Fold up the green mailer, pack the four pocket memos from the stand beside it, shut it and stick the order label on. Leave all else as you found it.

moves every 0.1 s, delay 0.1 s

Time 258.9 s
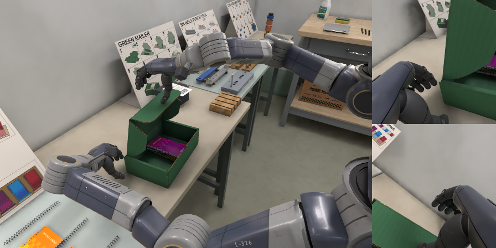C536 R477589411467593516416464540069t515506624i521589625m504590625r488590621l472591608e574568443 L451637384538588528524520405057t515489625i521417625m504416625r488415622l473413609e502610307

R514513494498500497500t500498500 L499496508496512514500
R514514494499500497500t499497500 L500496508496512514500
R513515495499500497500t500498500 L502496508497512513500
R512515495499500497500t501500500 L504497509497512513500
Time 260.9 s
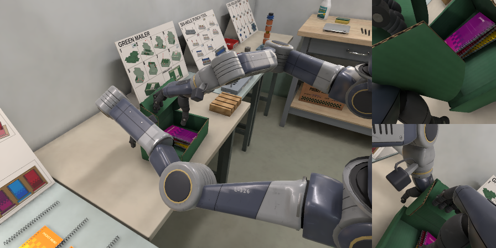C536 R489603405479597510412477542086t515497625i521597626m504598625r488596622l472597606e576574446 L461634415487599506464501407060t515491625i521416625m504416625r487415622l473413609e503596330

R498476502499500496500t500494499r500506500l499506497
R497476503499500496500i500501500r500504500l499505497
R497477504498500496500i500497502 Lt500499499
R496477506498500496500i500496502m500499500
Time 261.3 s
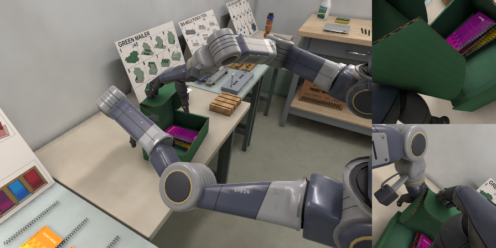C536 R488593406485599508411483542096t515488623i521610622m504608625r488606621l472603603e575569444 L462634415487599506464501407060t515491625i521416625m504416625r487415622l473413609e504596330

R495477509498500496500
R494480516498500495500e499487496
R494484522497500494500m500499500 Lt500501500
R496493525497500494500 Lt500501501
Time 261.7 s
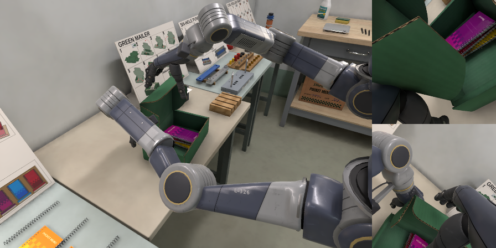C536 R486585412493600504410491543096t515488623i521606624m504607625r488607621l473601604e574563442 L461634415487599506465501406059t515490624i521416625m504416625r487415622l473413609e503597330

R498502525497500494500
R499513521497500494500
R500521516497500494500
R501525510498500494500
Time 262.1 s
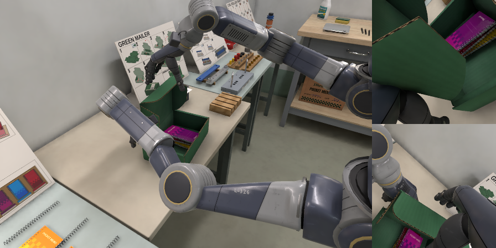C536 R485587421502600499410503543096t515488623i521606624m504607625r488607621l473601604e574564443 L461634415487599506465501406060t515491625i521416625m504416625r487415622l473413609e503597330

R501525505498500494500
R501516501
hold
hold
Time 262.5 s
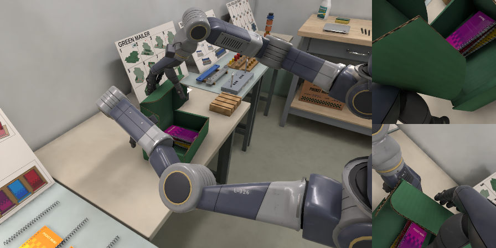C536 R485596424509600496410510543096t515488623i521606624m504606625r488607621l473601604e573569443 L461634415487599506465501406060t515491625i521416625m504416625r487415622l473413609e503597330

hold
hold
hold
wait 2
R507499497499498499500e504498503
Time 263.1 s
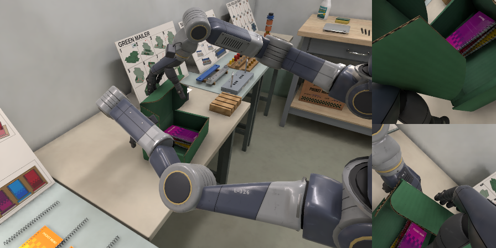C536 R485596424509600496410510543096t515488623i521606624m504606625r488607621l473601604e573569443 L461634415487599506465501406060t515491625i521416625m504416625r487415622l473413609e503597330

R513500495499497499500
R516502495
R515504494
R514505494i500499500
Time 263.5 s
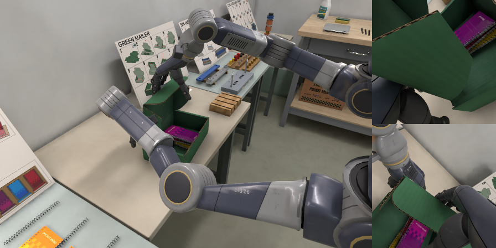C536 R490597422509599496409510540096t515488623i521607624m504606625r488607621l473601604e576569446 L462634415487599506465501406060t515491625i521416625m504416625r487415622l473413609e503597330

R514505494
R514506494i500498501
R514506494
R514507494
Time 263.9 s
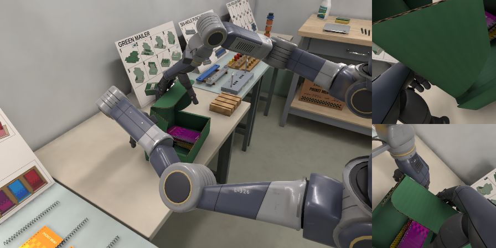C536 R496599419509599496409510540096t515488623i521607624m504607625r488607621l473601604e579571448 L461634415487599506465501406060t515491625i521416625m504416625r487415622l473413609e503597330

R512507494
R508505496l499502499
Rl499502499
Rl499503498
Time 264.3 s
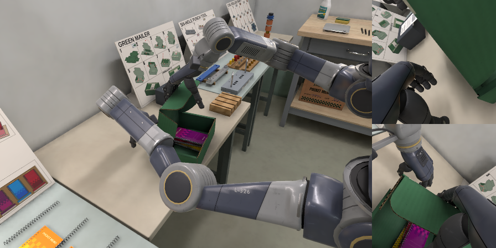C536 R500601418509599496409510540096t515488623i521605624m504606625r488607621l472603603e582573450 L462634415487599506465501406060t515491625i521416625m504416625r487415622l473413609e503597330

hold
Rl499502499
hold
R500497501499498497500t500504501i500498501m500495500r500495500l500499500
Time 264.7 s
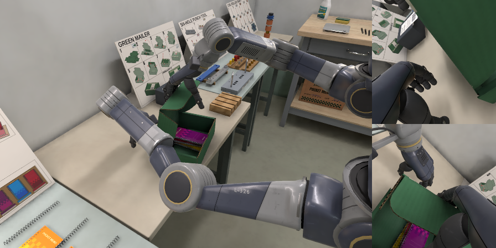C536 R500602418510599496409511540096t515488623i521605624m504606625r488607621l472604602e582573450 L461634415487599506465501406060t515491625i521416625m504416625r487415622l473413609e503597330

R498491505497495491500i499500500l500499500
R495488507495494487500t500505501i499500500m500495500r500495500e486485488
R494488505494497486500t500506500i500501499m500495500r500495500l500501500
R494490504495499486500t500505500m500495500r500495500l500501500
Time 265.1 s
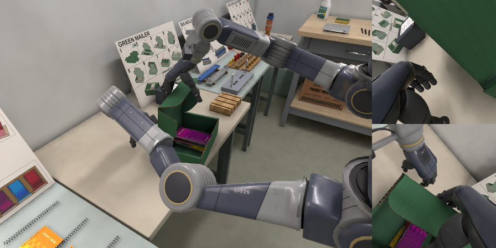C536 R499598420524597491409526533095t515493624i520605624m504602625r488601621l472604602e578570447 L462634415487599506465501406060t515491625i521416625m504416625r487415622l473413609e503597330

R494491504495500486500t500503501i500498501m500499500r500497500
R494491504495500485500t500512502i500494502m500496501
R495491504496500486500t501521501i500490502m500494500l500499501
R497493502497500490500t501524500i500488502m500492500
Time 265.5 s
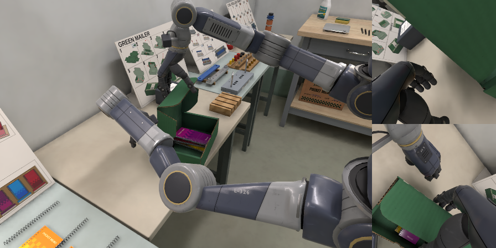C536 R496594422545587483418548530080t515503626i521599626m504598626r488597621l472604602e568564437 L461634415487599506465501406060t515491625i521416625m504416625r487415622l473413609e503597330

R500497500498500495500t501514499i500493501m500495500r500497500
R502499500t500503499i500495500r500495500
Rt499486499i500498498m500497500r500492500l500489505
Rt499478499i500505497m500505500r500502500l500494503 L502499499
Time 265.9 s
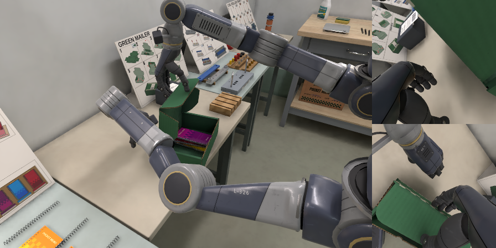C536 R496593422552584481421555528059t516517625i521592627m504591626r488594621l472603603e564561431 L461634415487599506465501406060t515491625i521416625m504416625r487415622l473413609e503597330

Ri500506498
Rl501500500
hold
Ri500500501
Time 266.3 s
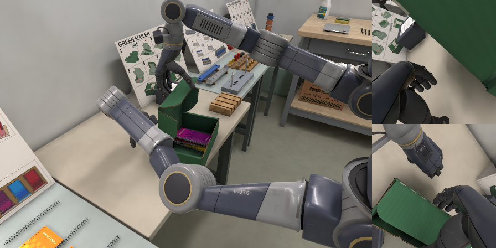C536 R496593422551584481421555528084t515498624i521597625m504596626r488596621l473596606e564561431 L462634415487599506465501406060t515491625i521416625m504416625r487415622l473413609e503597330

R500499500t500509500i500489501m500492500r500491500l500487503
R498497502501500501500t500512500i500486500m500488500r500488500
R497497504t500512500i500489500m500488500r500488500l500490502
R497497505501500501500t500502500i500501500m500498500r500496500l500500501
R496498505501500502500t500508500i500497500m500498499r500498500l500501500
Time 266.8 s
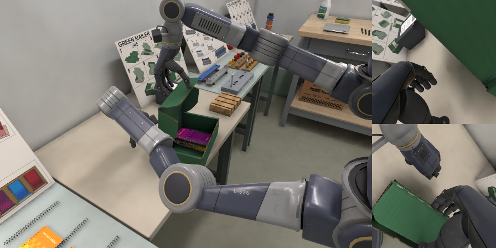C536 R495592423551584482421554529062t515508624i521585625m504586626r488585621l473584609e563561430 L461634415487599506465501406060t515491625i521416625m504416625r487415622l473413609e503597330

R496499505t500509500i500495500m500498500r500496500l500497500
R496501504500499502500t500502500i500498500m500497500r500497500l500499500
R497503502501499503500t500499500i500499500r500497500l500498500
R498503501t501510499i500494500m500497500
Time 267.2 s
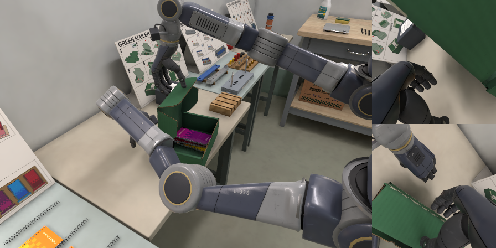C536 R492592426549586483419552529052t515516624i521582626m504583625r488581621l473583610e562560428 L462634415487599506465501406060t515491625i521416625m504416625r487415622l473413609e503597330

Rt500501500i500497500m500497500
R501500500500500501500t500505500i500497500m500497500
Rt500495500i500501500
Rt500496500
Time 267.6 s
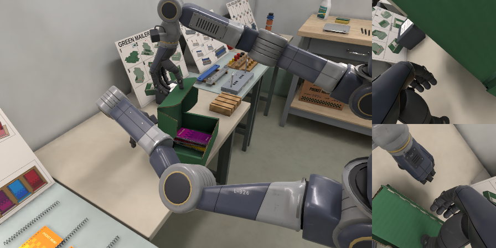C536 R491593426547587484418550529046t515518624i521579626m504580625r488580621l473582610e562561429 L462634415487599506465501406060t515491625i521416625m504416625r487415622l473413609e503597330

R504501498
R508504497
R511507496
R512507496
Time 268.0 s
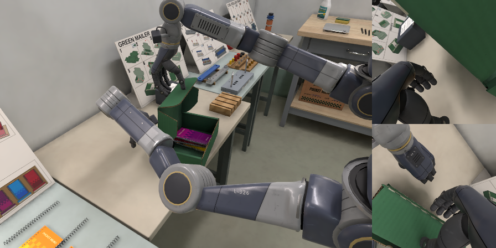C536 R492594426547587484418550529050t515514624i521579626m504579625r488580621l473582610e564562431 L461634414487599506465501406060t515491625i521416625m504416625r487415622l473413609e503597330

R513506496500500501500e509505514
R513505496501500503500
R514506496502500506500
R514506495503500509500
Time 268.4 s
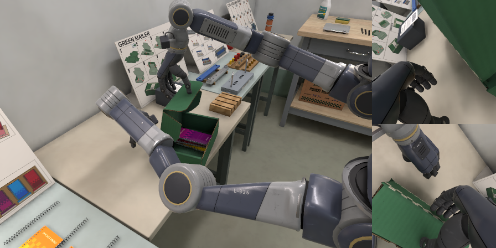C536 R497597424545588484417548529050t515514624i521579626m504579625r488580621l473582610e569565438 L461634415487599506465501406060t515491625i521416625m504416625r487415622l473413609e503597330

R514505495503500511500
R514505495503500511500
R515506495504500511500
R514507495504500510500
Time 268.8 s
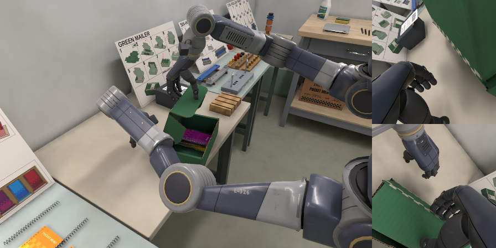C536 R502599422531594489411533531050t515514624i521580626m504579625r488580621l473582610e578570447 L462634415487599506465501406060t515491625i521416625m504416625r487415622l473413609e503597330

R511505496502500507500
R505503498501500503500
R502501499500500501500i500499500
hold
